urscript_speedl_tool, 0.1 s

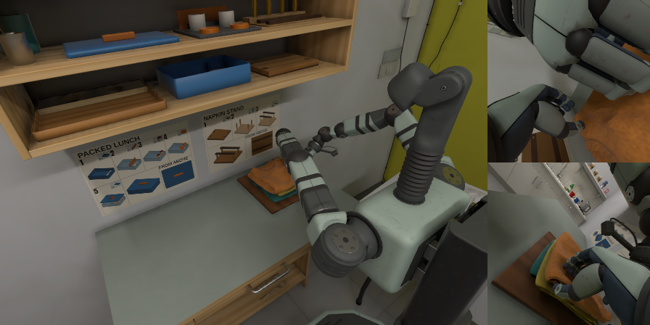R 217 716 979, -21 97 -11, -87 -24 -43, 30, tips 13 18 104, 18 61 105, 3 61 105, -11 61 103. L 158 700 1087, -33 90 28, -74 -6 -68, 30, tips 13 -18 104, 17 -61 106, 4 -61 105, -11 -61 103. Base. Camera 800, -3 55 83, 100 6 0

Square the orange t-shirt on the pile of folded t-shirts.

speedl(in_tool([0.000, 0.003, -0.046, 0.00, 0.00, 0.00]), a=5) # right
rq_move(159) # right
set_thumb([0.000, 0.000, 0.000]) # right
set_index([0.000, 0.000, 0.000]) # right
set_middle([0.000, 0.000, 0.000]) # right
set_ring([0.000, 0.000, 0.000]) # right
speedl(in_tool([-0.006, 0.060, -0.062, -0.01, 0.12, -0.13]), a=5) # left
rq_move(160) # left
set_thumb([0.000, 0.000, 0.000]) # left
set_index([0.000, 0.000, 0.000]) # left
set_middle([0.000, 0.000, 0.000]) # left
set_ring([0.000, 0.000, 0.000]) # left
set_base([0.000, 0.000, 0.00])
